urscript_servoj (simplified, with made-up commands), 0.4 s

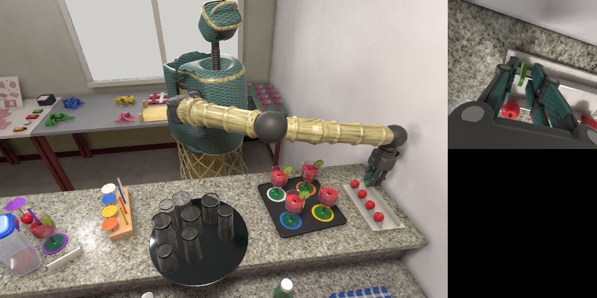R joints 104 -8 71 60 -67 -80 2, 810 294 1162, 0 -1 -100, 88 -48 0, 24. Torso joints 808. Base. Camera 1094 -667 1954, -66 44 -61, 57 82 -2
servoj([1.8169, -0.1414, 1.2321, 1.0475, -1.1705, -1.3881, 0.0373])
rq_move(201)
set_torso([0.808])
set_base([0.000, 0.000, 0.0000])

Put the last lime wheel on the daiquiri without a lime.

servoj([1.8134, -0.1423, 1.2283, 1.0457, -1.1713, -1.3829, 0.0358])
rq_move(255)
set_base([0.000, 0.000, -0.0004])
